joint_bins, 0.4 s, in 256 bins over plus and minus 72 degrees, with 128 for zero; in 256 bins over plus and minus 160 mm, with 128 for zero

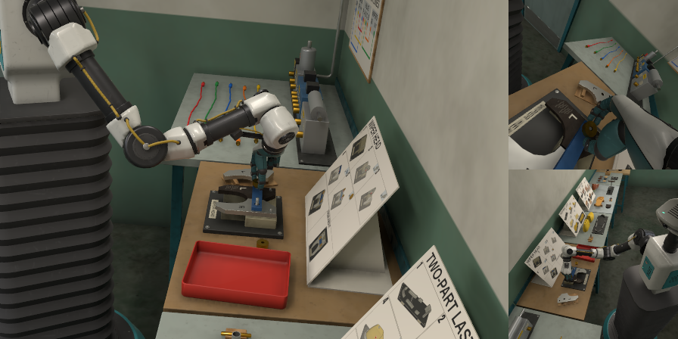R joints 26 28 85 63 -98 -65, 483 -315 81, 0 0 -100, 30 95 0, 29, tips 14 25 124, 24 69 125, 6 69 125, -10 43 56, -22 42 51. Torso joints 435. Base. Camera -193 -1529 764, 43 80 -42, 89 -44 9

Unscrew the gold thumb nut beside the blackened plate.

105 122 158 82 158 210 98 128 126 128 128 128 128 128 128 128 128 127 132 128 126 133 128 128 128 128
